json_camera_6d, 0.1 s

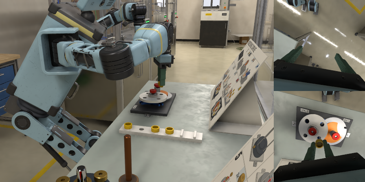R 103 -40 1104, 1 94 33, -16 -32 93, 26. L 14 -271 1578, 1 95 33, -6 -33 94, 110. Base. Camera 422, -1 -95 -32
{"right": {"position": [0.103, -0.040, 1.104], "rotation": [-0.988, 0.058, -0.145, -0.156, -0.322, 0.934], "gripper": 0.026}, "left": {"position": [0.014, -0.271, 1.578], "rotation": [-0.998, 0.031, -0.049, -0.056, -0.325, 0.944], "gripper": 0.110}, "base": [0.000, 0.000, 0.000]}

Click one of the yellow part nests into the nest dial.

{"right": {"position": [0.103, -0.033, 1.106], "rotation": [-0.988, 0.058, -0.144, -0.155, -0.322, 0.934], "gripper": 0.016}, "left": {"position": [0.014, -0.271, 1.578], "rotation": [-0.998, 0.031, -0.049, -0.056, -0.325, 0.944], "gripper": 0.110}, "base": [0.000, 0.000, 0.000]}
